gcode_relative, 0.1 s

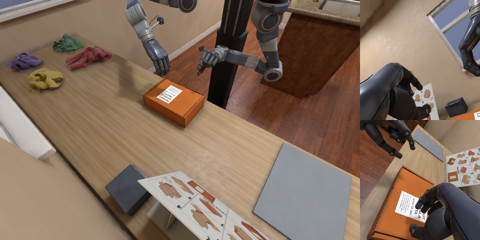R 441 -90 178, 0 0 -100, 15 99 0, 31, tips 15 24 124, 21 70 125, 4 70 125, -13 71 122, -28 72 109. L 351 63 188, 93 5 -37, -36 -14 -92, 18, tips 15 -23 124, 15 -70 126, 6 -43 74, -10 -40 66, -21 -39 59. Base. Camera 907 396 638, -47 -39 -79, -61 79 -2

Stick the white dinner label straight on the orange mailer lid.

T1 G91 G1 X0.1 Y-0.4 Z0.5 A0.0 B0.0 C0.0 S31.0
T2 G91 G1 X0.0 Y0.0 Z0.0 A0.0 B0.0 C0.0 S18.2
